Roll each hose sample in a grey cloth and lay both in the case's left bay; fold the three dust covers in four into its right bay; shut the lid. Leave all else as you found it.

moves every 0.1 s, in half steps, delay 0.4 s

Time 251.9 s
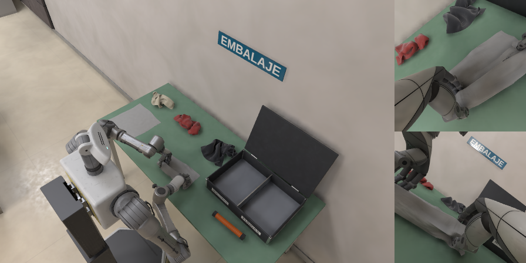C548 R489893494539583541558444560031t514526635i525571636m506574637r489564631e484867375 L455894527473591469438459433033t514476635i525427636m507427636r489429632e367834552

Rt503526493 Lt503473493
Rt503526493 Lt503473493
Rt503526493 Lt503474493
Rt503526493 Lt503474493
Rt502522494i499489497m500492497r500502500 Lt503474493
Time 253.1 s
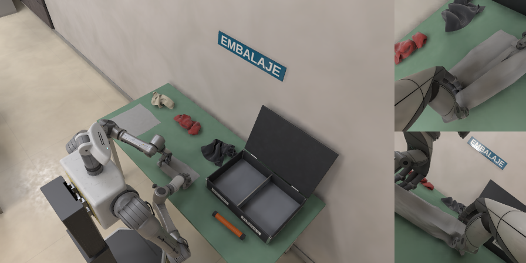C548 R489893494538583541557444560040t514523634i525578635m506580635r489577632e485866375 L454894527472591469439458433032t514476634i525428636m506427636r489435632e367834552

R499496498493500505500t499495500i500506500m500506500r500507500 L493498493515500487500t502475494
R500496500490500510500 L493498493515500487500t502475494
R500496500488500511500 L494498495515500487500t502475493
R499498498486500512500 L495500493515500487500t502475493
R499498498486500512500 L495500493514500485500t502475493
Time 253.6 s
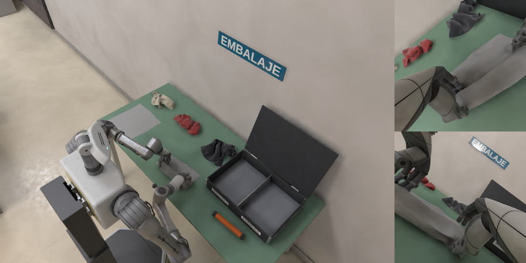C548 R489892494536585539558447562052t513517634i525585635m506585635r488585631e486866375 L454894526481596480435472429031t514475634i525428636m506428636r489435632e363836551

R500498497488500511500 L493500493514500485500t502475493
R500498500488500511500 L493500493515500487500t502475493
R500498500486500512500e514494520 L494500492515500487500t502475493
R500500500486500512500 L494500492515500487500t502475493
R499500498488500511500 L494500495517500486500t502475493
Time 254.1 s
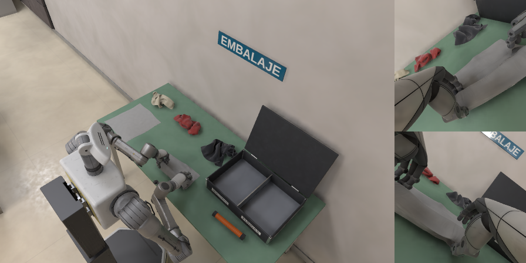C548 R488892493526592528562462568057t513514634i525588635m506588635r488588631e487866378 L453893526494600493433491427031t514475634i525428636m506428636r489435632e358840548

R499498498488500511500 L494500495516500484500t502475493e483510490
R499498498486500512500 L494502492514500485500t502475493
R500500500486500512500 L494502492515500487500t502475493
R500500500488500511500 L493500493515500487500t502475493
R502498499488500511500 L494500495515500487500t502475493
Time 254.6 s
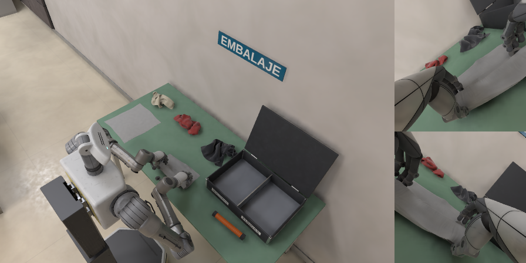C548 R488893493515597517566477572057t513514634i525588635m506588635r488588631e489865383 L452893525507599508433511427031t514475634i525428636m506428636r489435632e353844544

R500498497488500511500 L495500493515500487500t502475493
R500500497488500511500 L495500493514500485500t502475493
R500500500486500512500 L494500492514500485500t502475493
R500500500486502512500e513490525 L494500492515502487500t502475493e493506493
R500500500488500511500 L495500493515500487500t502475493
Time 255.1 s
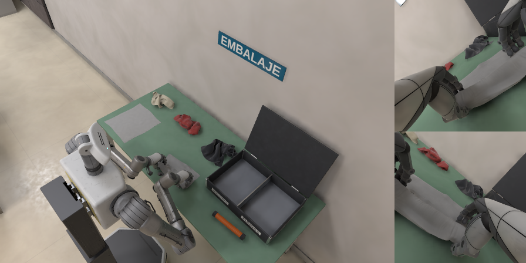C548 R488893493504600505567494574057t513514634i525588635m506588635r488588631e491864388 L451893524519596522435529429031t514475634i525428636m506428636r489435632e350847540

R500500500488500511500 L497500495515500487500t502475493
R499500498488500511500 L495500493514500485500t502475493
R500500497488500511500 L494500495514500485500t502475493
R502500499486500512500 L494502495515500487500t502475493
R500500500491500509500 L497502495510500490500t502475493
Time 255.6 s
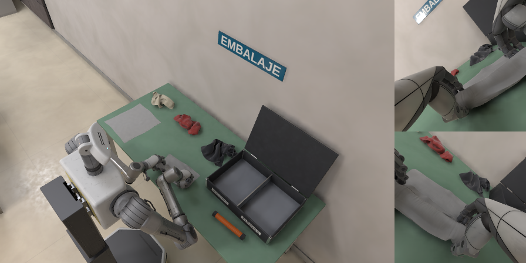C548 R488894492493599492567510573057t513514634i525588635m506588635r488588631e493862394 L451893523531588535440547435031t514475634i525428636m506428636r489435632e347850537

Lt502475493
Lt502475493
R499498498500500500500 Lt502475493
Lt502475493
L499498498t502475493
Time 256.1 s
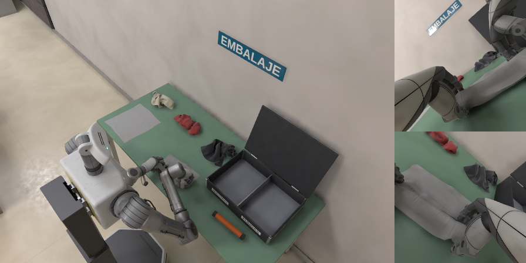C548 R487894492485598484566522572057t513514634i525588635m506588635r488588631e494861397 L450893523540581543445559440031t514475634i525428636m506427636r489435632e345852534

Rt500502500i500499500r500499500 Lt502475493
R500498497497500502500t501506500i500496500m500496500r500496500 Lt502475493
R500498497492498506500t501506500i500495500r500495500 Lt502475493
R500500500490498510500t501505500i500495500m500495500r500495500 Lt502475493
R501500502490498510500t501504500i500495500m500495500r500495500 Lt502475493
R500500500490498510500t501506500i500493500m500493500r500492500 Lt502475493
R502500499490500510500t501508500i500491500m500491500r500490500 Lt502475493
